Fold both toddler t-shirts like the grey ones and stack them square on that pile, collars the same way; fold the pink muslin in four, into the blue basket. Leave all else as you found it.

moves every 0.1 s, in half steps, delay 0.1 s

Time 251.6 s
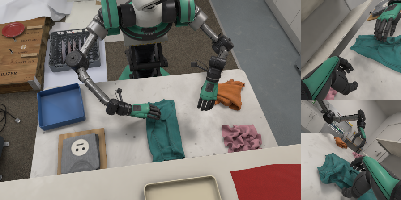C558 R508765388547588503588453505070t515505624i521589625m504589625r487590622l473589609e411728446 L571744395500600500530500595036t515478624i521428626m504428626r487428622l472426610e610735485

R522498500
R523498502
R524496504
R524496504
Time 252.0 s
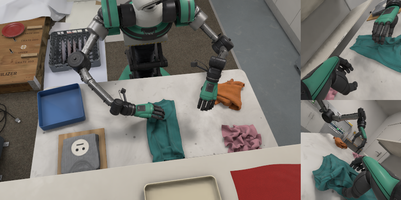C558 R513765388547588503588453505070t515505624i521589625m504589625r487590622l473589609e414728445 L571744395500600500530500595036t515478624i521428626m504428626r487428622l472426610e610735486

R522496505
R522494505
R523492507
R520490506
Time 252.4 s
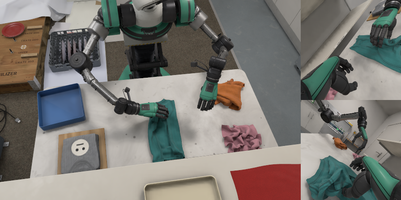C558 R518764389547588503588453505070t515504624i521589625m504589625r487590622l473589609e417728443 L571744395500600500530500595036t515478624i521428626m504428626r487428622l472426610e610735485

R516490506
R512492503
R508496503
hold
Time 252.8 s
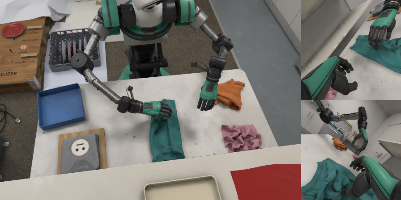C558 R521762390547588503588453505070t515504624i521589625m504589625r487590622l473589609e418728442 L571744395500600500530500595036t515478624i521428626m504428626r487428622l472426610e610735485

R501498502
R500498500
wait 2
R500498500501500502500t500503500i500498500m500499500r500499500l499499500
R501498502t500506501r500494500l499496500
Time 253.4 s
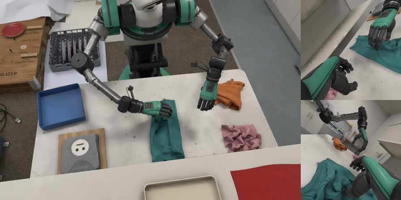C558 R522762390547588503588453505070t515504624i521589625m504589625r487590622l473589609e418728442 L571744395500600500530500595036t515478624i521428626m504428626r487428622l472426610e610735485

R501496502499500503500t501515500i500493500m500497500r500493500
R501494502498500505500t500506500i500495500m500495500r500497500l500496500
R501492502499500507500t500502500i500495500m500495500r500497500
R501492502t499499500i500495500m500495500r500496500l500497500
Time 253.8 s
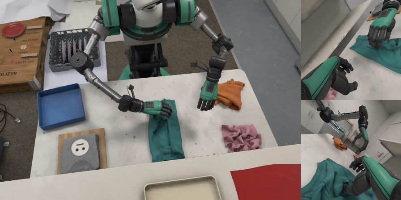C558 R522761390544590502590456505055t515515624i521583625m504585625r488584622l472584609e418726442 L571744395500600500530500595036t515478624i521428626m504428626r487428622l472426610e610735485

R501494502500500504500i500496500m500495500
R501496502500500504500t500504500i500498500m500499500r500495500l500496500
R501496502500500504500t501515498i500493499m500497499r500495500l500496500
R501496502t500502500i500498500m500496500r500497500l500498500
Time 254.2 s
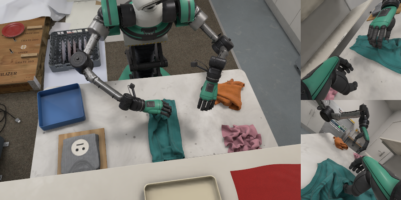C558 R522760390541591502591459505050t515515624i521579625m504581625r488579622l472581609e419725441 L571744395500600500530500595036t515478624i521428626m504428626r487428622l472426610e610735485

Rt500507499i500495500r500495500l500495500
Rt500494501i500501501r500501500l500501500
Rr500501500l500501500
Rt500495501i500502500
hold
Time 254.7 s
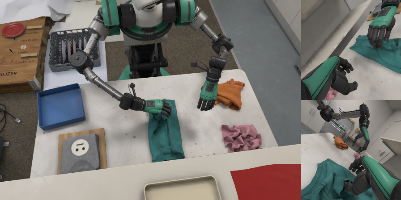C558 R522760390541591502591459505043t515519624i521576626m504577625r488577622l472579609e419724441 L571744395500600500530500595036t515478624i521428626m504428626r487428622l472426610e610735485

hold
hold
R498502501t500502500i500499500m500499500r500498500l500498500
R496504500t500506500i500495500m500495500r500495500l500494500
R496504500r500495500
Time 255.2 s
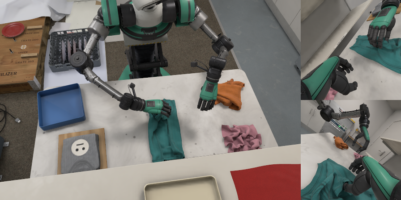C558 R522760390541591502591459505044t515517625i521576625m504576625r488576622l472578609e419724441 L571744395500600500530500595036t515478624i521428626m504428626r487428622l472426610e610735485

R497502499t500505500i500495500m500495500r500494500l500494500
R498504501t500505500i500496500m500495500r500495500l500496500
R498504501t500505500i500496500m500495500r500494500l500495500
R496504500t500505500i500496500m500495500
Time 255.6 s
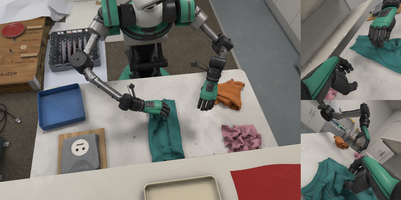C558 R521762390541591502591459505031t515524625i521570625m504570625r488569622l472571609e418725441 L571744395500600500530500595036t515478624i521428626m504428626r487428622l472426610e610735485

R496504500t500505500i500496500m500495500r500495500l501495500e497494499
Rt500505500i500496500m500495500
R496500502t500505500i500496500m500495500r500495500l500495500
R496502500t500505500i500496500m500495500l500496500
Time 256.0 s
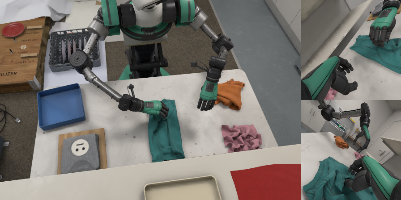C558 R520762390541591502591459505020t515530625i521565625m504564625r488564622l473566609e418724441 L571744395500600500530500595036t515478624i521428626m504428626r487428622l472426610e610735485

R496502500t500505500i500495500m500495500r500494500l500496500
R496500500t500505500i500495500m500496500l500496500
R496500500t500505500i500495500m500495500r500494500l500496500
R496502500t500506500i500495500m500495500r500494500l500496500
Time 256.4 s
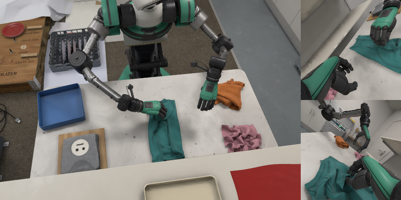C558 R519763390541591502591459505008t516536625i521559625m504558625r488558622l472561609e417724442 L571744395500600500530500595036t515478624i521428626m504428626r487428622l472426610e610735485

R496502502t499506500i500495500m500495500r500494500l500496500
R496500502t499506500i500495500m500495500r500494499l500495500
Rt500506500i500495500m500495500r500494499l500495500
Rt500506499i500494499m500494499l500495500
